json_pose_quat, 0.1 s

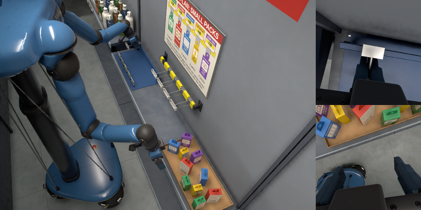R 378 -459 987, 29 -3 -96, -10 -99 0, 94. L 576 559 849, 36 2 -93, 5 -100 0, 8. Base. Camera 141 -951 1988, 26 60 -76, 94 -35 4
{"right": {"position": [0.378, -0.459, 0.987], "rotation": [0.008, 0.988, -0.050, 0.146], "gripper": 0.094}, "left": {"position": [0.576, 0.559, 0.849], "rotation": [0.004, -0.983, -0.023, -0.181], "gripper": 0.008}, "base": [0.000, 0.000, 0.000]}

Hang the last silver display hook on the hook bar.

{"right": {"position": [0.377, -0.459, 0.987]}, "left": {"position": [0.567, 0.555, 0.868], "gripper": 0.000}}
